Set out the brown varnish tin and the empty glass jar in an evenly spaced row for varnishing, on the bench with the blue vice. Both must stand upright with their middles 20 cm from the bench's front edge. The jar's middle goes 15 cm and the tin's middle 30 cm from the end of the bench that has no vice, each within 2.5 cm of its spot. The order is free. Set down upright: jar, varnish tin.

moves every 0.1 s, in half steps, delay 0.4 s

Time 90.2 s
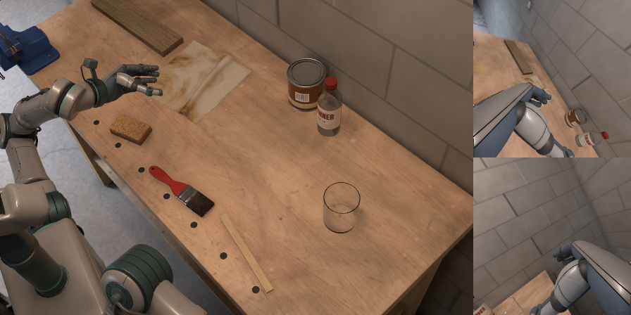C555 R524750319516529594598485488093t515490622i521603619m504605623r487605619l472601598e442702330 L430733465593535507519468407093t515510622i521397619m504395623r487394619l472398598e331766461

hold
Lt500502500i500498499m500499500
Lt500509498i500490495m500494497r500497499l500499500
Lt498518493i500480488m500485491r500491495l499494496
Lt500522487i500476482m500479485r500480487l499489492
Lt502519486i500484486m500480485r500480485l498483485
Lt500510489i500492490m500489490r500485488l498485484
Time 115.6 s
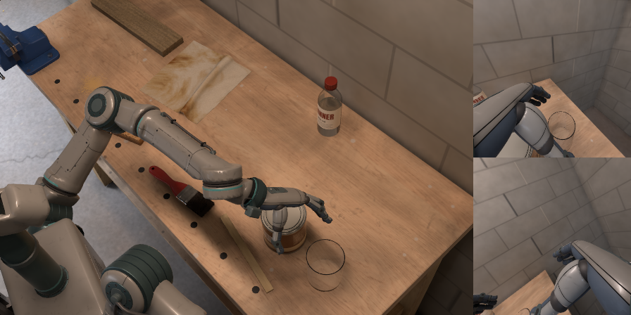C555 R524750319516529594598485488093t515490622i521603619m504605623r487605619l472601598e441702330 L510759373528583452414500449093t515513620i521393617m504392621r488392618l471396596e408728441

done
